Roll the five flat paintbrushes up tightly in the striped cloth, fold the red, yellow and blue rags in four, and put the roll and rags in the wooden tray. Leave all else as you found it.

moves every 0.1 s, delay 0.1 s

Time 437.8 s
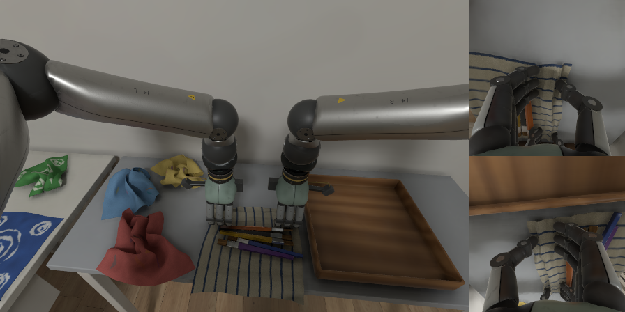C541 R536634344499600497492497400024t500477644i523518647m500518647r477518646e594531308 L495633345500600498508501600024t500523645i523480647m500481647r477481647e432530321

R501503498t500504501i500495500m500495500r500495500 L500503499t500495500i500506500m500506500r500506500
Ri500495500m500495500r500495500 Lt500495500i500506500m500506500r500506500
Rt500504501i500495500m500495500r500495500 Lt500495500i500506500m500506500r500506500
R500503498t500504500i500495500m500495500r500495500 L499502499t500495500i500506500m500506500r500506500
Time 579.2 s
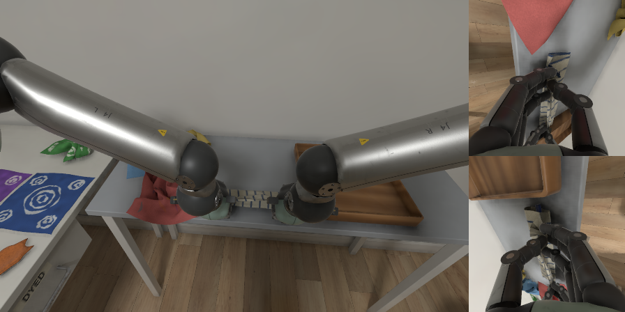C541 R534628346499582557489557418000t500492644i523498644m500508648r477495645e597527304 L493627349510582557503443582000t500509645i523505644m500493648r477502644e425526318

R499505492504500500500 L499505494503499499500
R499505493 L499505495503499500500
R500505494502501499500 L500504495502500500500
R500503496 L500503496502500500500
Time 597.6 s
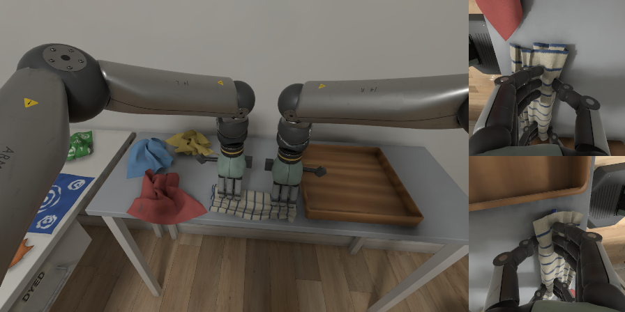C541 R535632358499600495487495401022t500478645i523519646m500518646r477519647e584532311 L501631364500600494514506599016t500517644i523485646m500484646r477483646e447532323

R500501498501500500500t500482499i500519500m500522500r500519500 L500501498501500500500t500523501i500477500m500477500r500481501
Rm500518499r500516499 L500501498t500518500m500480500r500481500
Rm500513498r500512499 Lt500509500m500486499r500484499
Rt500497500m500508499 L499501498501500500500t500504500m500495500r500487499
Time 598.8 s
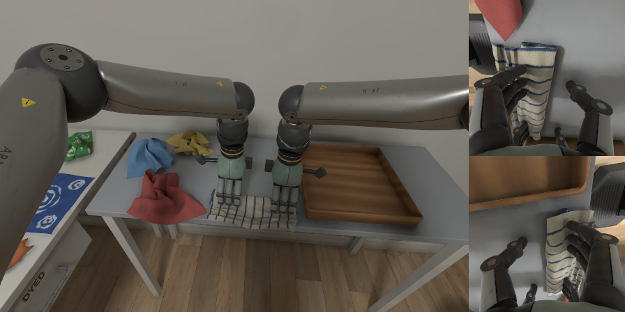C541 R535632358500600496487496401066t500458645i523540647m500541646r477542646e585532311 L501632364500600496514504599064t500541645i523460646m500460647r477458647e446532323

R500501499501500500500r500496500 L500500500502500500500m500503500r500502500
Lr500502500
L499501500
R500500500r500497501 Lm500501500
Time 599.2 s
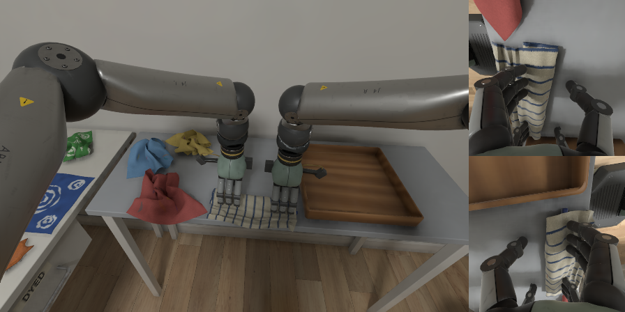C541 R535632358499600497487497401065t500458645i523540647m500540646r477540646e585532311 L501631363500600497514503599062t500541645i523460646m500462647r477460647e446531323

hold
L500500499r500502500
Rr500498500 Lm500500501
hold
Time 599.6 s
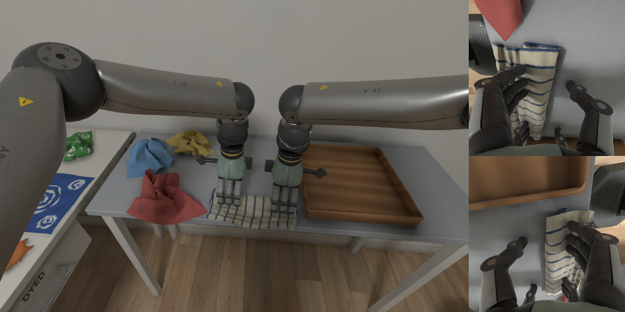C541 R535632358499600497487497401064t500458645i523540647m500539647r477540647e585532310 L501631363500600497514503599062t500541645i523460646m500462647r477460646e446531322

Rm500501500 Lm500499500
R500500499r500499500 L500501500
hold
Rm500501500
hold
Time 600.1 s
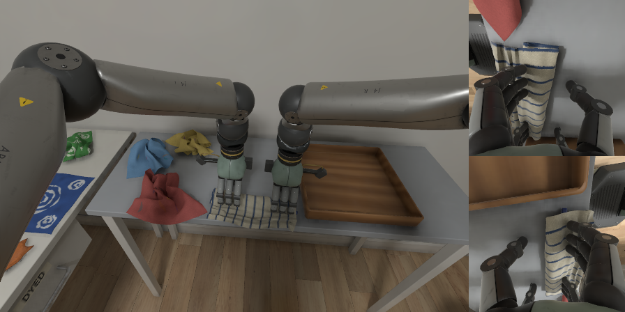C541 R535632357499600497487497401065t500458645i523540647m500540646r477540647e585532310 L501632363500600497514503599063t500541645i523460646m500460647r477460646e446531322

hold
Rr500499500
R500501500r500499500 Lr500501501
R500501501r500500501 L500500501
R501500503r500500501 L500500502
R501500505r500499500 L500501503r500501500
R500501505 L500501504
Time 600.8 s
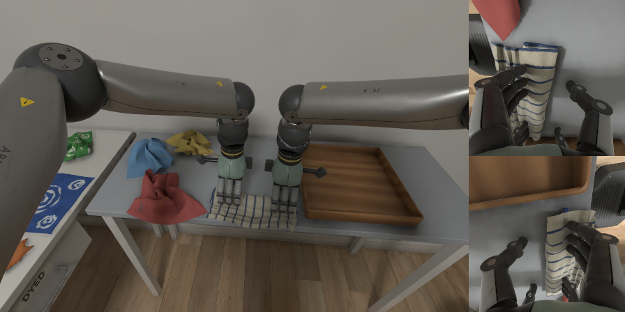C541 R535632358499600497487497401065t500458645i523540647m500541646r477541647e585532311 L501631364500600497514503599063t500541645i523460646m500460647r477460647e446532323

R500501505 L500500504
R501500506 L500500504
R501500506 L500501505
R500501506 L500501505r500500499
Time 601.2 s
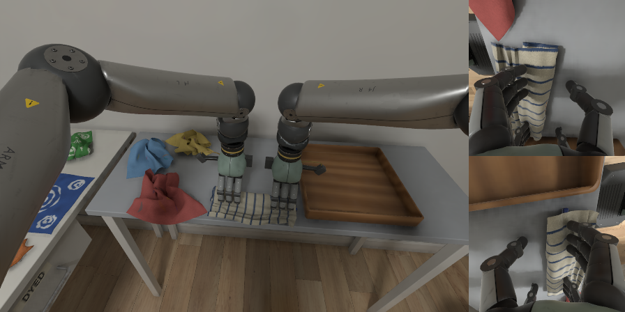C541 R536632361499600497487497401065t500458645i523540647m500541646r477541647e583532311 L501631366500600497514503599063t500541645i523460646m500460647r477460647e447532323

R500501506r500498500 L500500504m500499500r500500499
R501500506 L500500504r500500501
R500500505r500497500 L500500504r500500501
R500500505 L500500504m500501500
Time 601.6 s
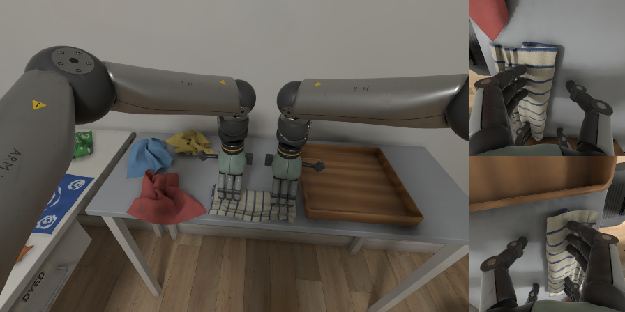C541 R536632364499600497487497401065t500458645i523540647m500541646r477541647e582533312 L501632368500600497514503599064t500541645i523460646m500459647r477460646e449533323

R500500504 L500501503
R500501503 L500500502r500501500
Lm500502500
hold
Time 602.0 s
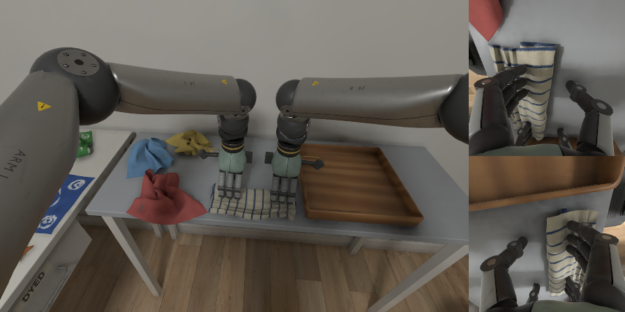C541 R536632366499600497487497401065t500458645i523540647m500541646r477541646e580533312 L501632370500600497514503599065t500541645i523460646m500459647r477460647e450533323

hold
Lm500502500
Rm500499501
hold
hold
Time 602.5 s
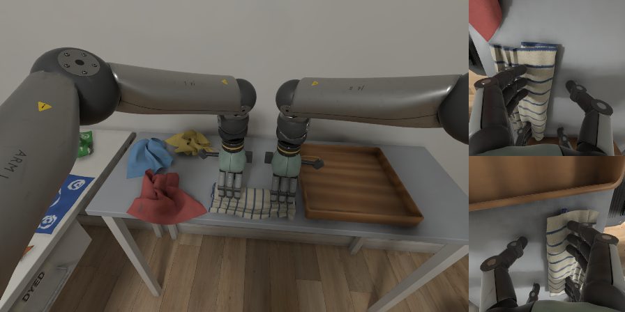C541 R536632366499600497487497401065t500458645i523540647m500541647r477541646e580533312 L501632370500600497514503599064t500541645i523460646m500460647r477460647e450533323

R500500499t500497500i500503500m500502500r500501500 Lt500503500i500497500m500499500r500498500
R500499499t500495500i500505500m500505500r500504500 L500498499t500504500i500496500m500497500r500496500
R500497499 L500496498m500496500r500495500
R500494497m500505500r500504500 L500494497
R500493495m500502500 L499494496r500499500
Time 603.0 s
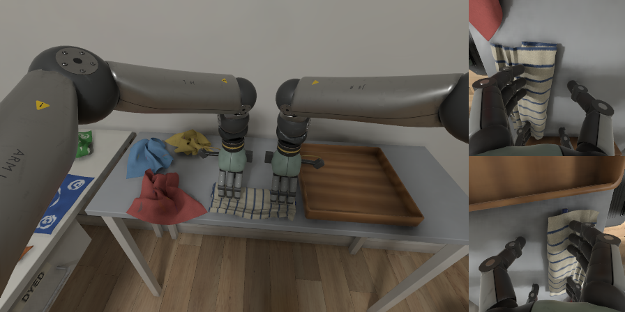C541 R536631366500600497487497401073t500454645i523544647m500545647r477543647e580533312 L501631369500600498514502599069t500544645i523457646m500457647r477456647e450532322

R499494494m500500499 L499495493
R499496493m500499500 L499497492
R499498492 L499498492
R499499492 L499498492
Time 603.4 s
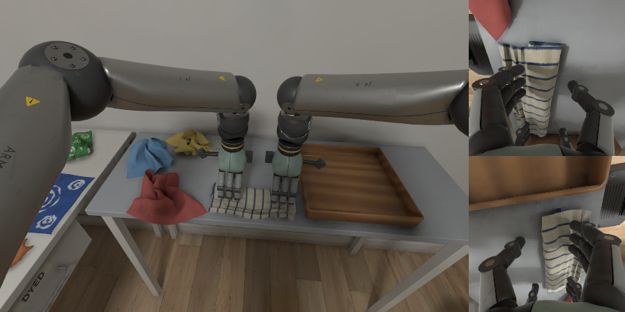C541 R536630363500600497487497401074t500453645i523545647m500545647r477545647e582531311 L501629367500600498514502599071t500545645i523456646m500456647r477456647e448531322

R499499492 L499498493
R500498494 L499499495
R500499496 L500499496
hold
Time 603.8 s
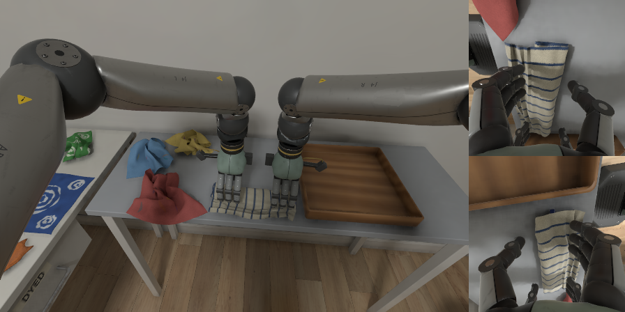C541 R536629361500600497487497401074t500453645i523545647m500545647r477545647e584531310 L501629365500600498514502599071t500545645i523456646m500456647r477456647e446530322

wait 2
Rt500503500i500497500m500497500r500496500 L499500499t500497500i500504500m500504500r500503500
R500500499t500505500i500495500m500495500r500495500 L499501499t500499500i500501500m500501500r500501500
R499502498r500495500 L499502499t500495499i500503500m500503500r500503500
R499503498501500500500t500502500i500499500m500499500r500499500 L500503499500499500500t500498500i500503500m500502500
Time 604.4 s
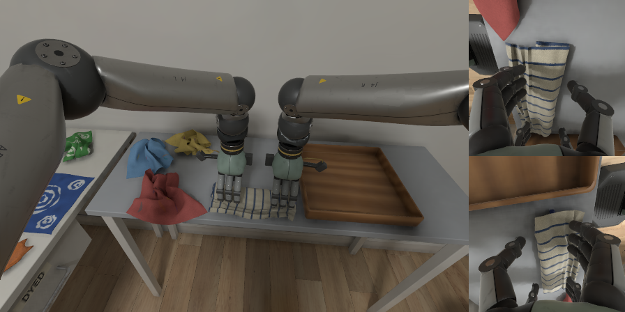C541 R536630361500600497487497401070t500455645i523543647m500543647r477542646e584531310 L501629365500600498514502599068t500544645i523458646m500458647r477457647e446530322

R500504498t500506500i500497500m500497500r500497500 L500505500t500498500i500502500
R500504498t500501500i500499500m500500499r500499500 L500505500t500495500i500504500m500504500r500504500
R499504498501500500500t500504500i500498500m500498500r500497500 L499505499t500499500i500501500m500501500r500501500
R499503498t500499500i500500499r500500501 L499504499r500501500
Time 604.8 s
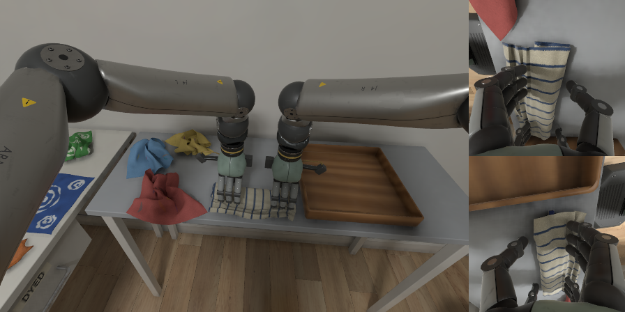C541 R535631360500600498487498401063t500459645i523540647m500540647r477540647e584532311 L501631365500600498513502599063t500541645i523460646m500460647r477459647e447532322

R500502498i500500499r500501500 L499503499
R500501498t500499500i500501500r500501500 Lt500501500
hold
hold
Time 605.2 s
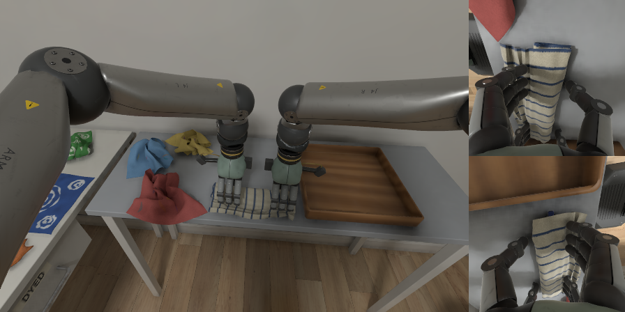C541 R535633360500600499487499401062t500459645i523539646m500539647r477540647e585533311 L501633365500600498513502599062t500540645i523461646m500461647r477460647e447533323

hold
Ri500499500
R500500499 L500501499
R500501499
R500502499 L499501499
L499501499
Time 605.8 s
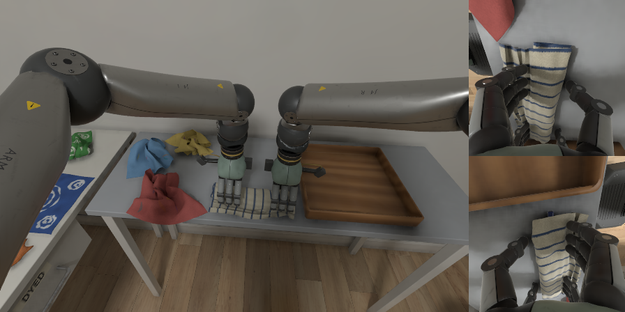C541 R535633360500600499487499401062t500459645i523539646m500539647r477540647e585533311 L501633365500600498513502599062t500541645i523461646m500461647r477460647e447533323

R500501499
L500502498
R500501499 Lt500501500
R500501499m500501500 L500501499500500500500
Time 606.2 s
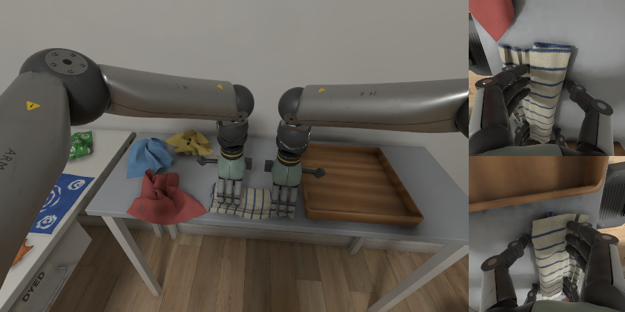C541 R535634360500600499487499401062t500459645i523539646m500539647r477540647e585533311 L501633365500600498513502599062t500541645i523461646m500461647r477460647e447533323

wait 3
Rt500499500
hold
Rt500503500i500497500m500497500r500496500 Lt500497500i500503500m500503500r500504500
Rt500507500i500493500m500493500r500493500 Lt500493500i500507500m500507500r500507500
Rt500510500i500490500m500490500r500490500 Lt500490500i500510500m500510500r500510500
Rt500512500i500488500m500488500r500489500 Lt500488500i500511500m500512500r500511500
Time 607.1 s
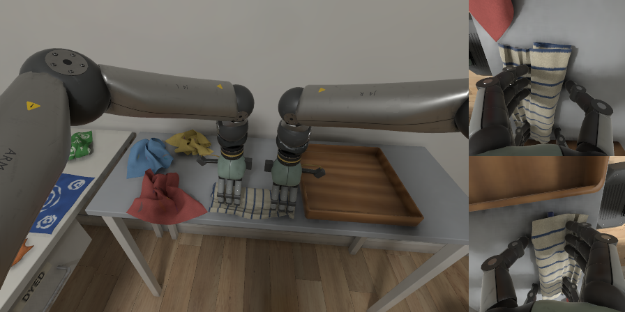C541 R535634360500600499487499401059t500461645i523537646m500537647r477537647e585533311 L501633366500600498513502599059t500540645i523464646m500463647r477463647e447533323

R500500499t500512500i500488500m500488500r500488500 L499501498t500488500i500512500m500512500r500512500
Rt500502500i500499500m500499500r500499500 L499500498t500488500i500511500m500511500r500511500
Rt500507498i500498499m500497499r500497499 Lt500489500i500505500m500505500r500505500
Rt500511498i500496499m500495499r500495499 Lt500497499i500501500m500502499r500502499
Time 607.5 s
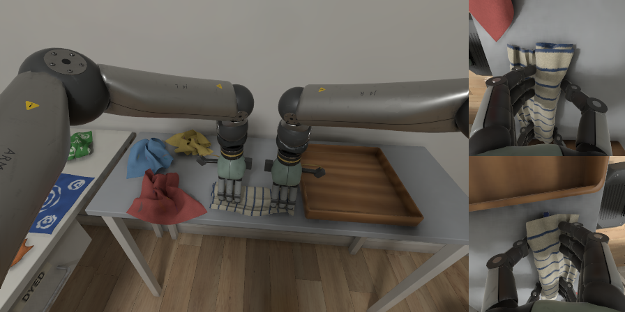C541 R535634360500600499487499401042t500468646i523527647m500527647r477528647e585533311 L501633365500600499513501599040t500531646i523476647m500474647r477473647e446533323

Rt500512497i500494499m500493499r500493499 Lt500493498i500503499m500505499r500505499
Lt500489497i500506499m500508498r500508498
Rt500508498i500497500m500495499r500495499 Lt500487497i500507498
Rt500506499i500498500m500496499
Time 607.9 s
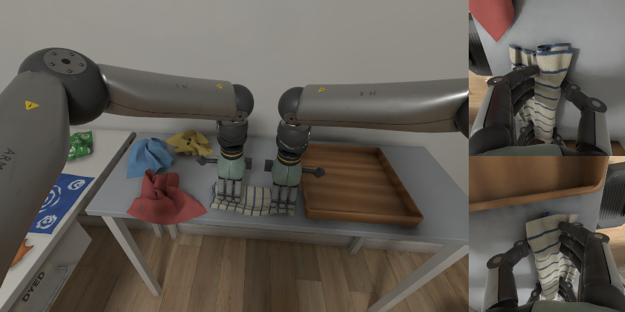C541 R535634360500600499487499401040t500470645i523526646m500528647r477528647e585533311 L501633365500600498513502599039t500531646i523477647m500474647r477474647e446533323

Lt500488497
Rt500507499 Li500505499
R500500499
hold
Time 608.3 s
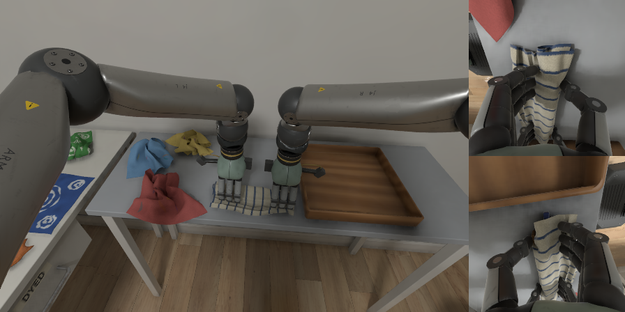C541 R535634360500600499487499401041t500469645i523526646m500527647r477528647e585533311 L501633365500600498513502599037t500530645i523478647m500475647r477475647e446533323

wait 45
Lt500487497i500506498m500508498r500508498
hold
R499499499 L500499499t500486496
R499498499
R500497499 L500497499
